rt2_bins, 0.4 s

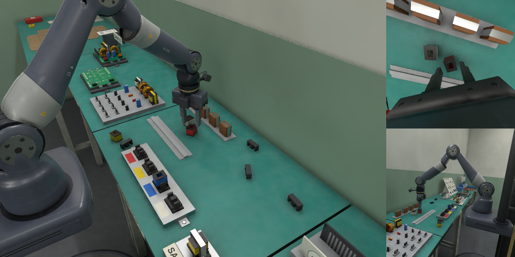R 559 123 52, 0 0 -100, 54 -84 0, 43. Base. Camera 170 -627 618, 38 72 -58, 87 -49 -5

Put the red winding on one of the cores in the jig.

0 127 127 112 128 128 128 154 128 128 128
